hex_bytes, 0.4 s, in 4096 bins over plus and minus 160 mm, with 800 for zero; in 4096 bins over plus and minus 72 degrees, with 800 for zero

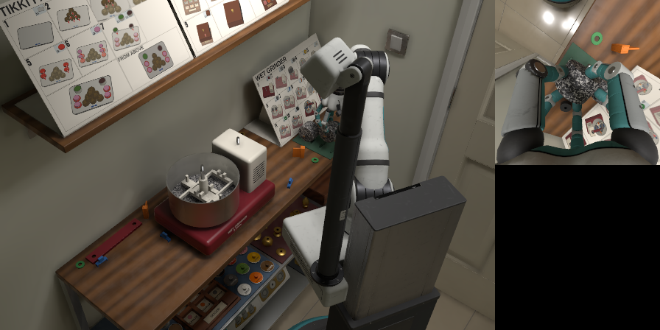R 319 1323 1659, -8 99 -9, -55 3 84, 56, tips 0 -36 146, 32 -11 146, 23 31 147, -20 26 145, -31 -9 145. Base. Camera 2286, 0 68 74, 100 0 0

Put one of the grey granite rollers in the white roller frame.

B167174D6800800800BD78008008007EF8067F87F67EF7FC80E8118097F47E5803800800800
